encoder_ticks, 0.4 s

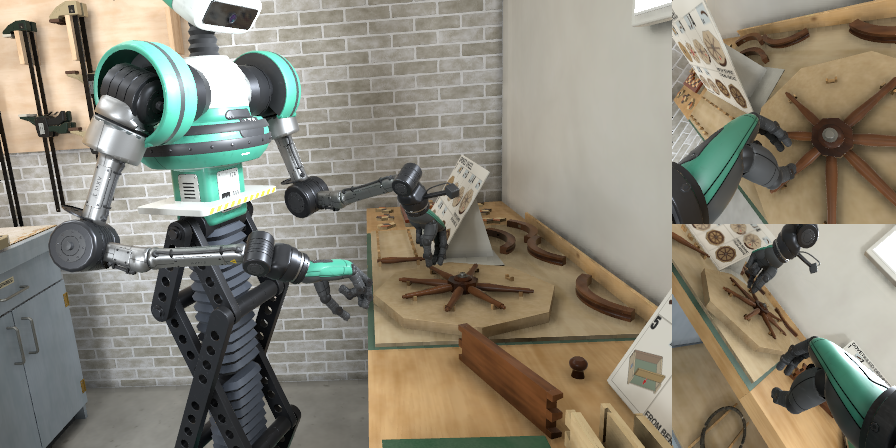R joints -22 22 -11 118 50 -38 -50, 367 -103 946, 36 20 -91, 58 71 39, 26, tips 15 26 124, 24 67 125, 6 67 125, -10 40 66, -21 39 60. L joints 10 7 -15 99 -19 -105 90, 435 225 944, 2 -17 -98, -18 -97 17, 26, tips 14 -27 124, 24 -67 126, 7 -67 125, -10 -42 63, -21 -39 57. Torso joints 446. Base. Camera 775 -974 1344, -43 87 -23, 90 43 -7
1796,2301,1926,3389,2620,1617,1482,26,15,26,124,24,67,125,6,67,125,-10,40,66,-21,39,60,2158,2130,1873,3173,1835,854,3070,26,14,-27,124,24,-67,126,7,-67,125,-10,-42,63,-21,-39,57,446,0,0,2048

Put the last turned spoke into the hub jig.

1796,2301,1926,3390,2619,1617,1482,26,15,27,124,24,67,125,6,68,125,-10,41,66,-21,39,60,2042,2233,1926,3342,1965,957,2923,26,14,-26,124,23,-67,126,7,-67,125,-10,-41,65,-21,-39,59,446,0,0,2048
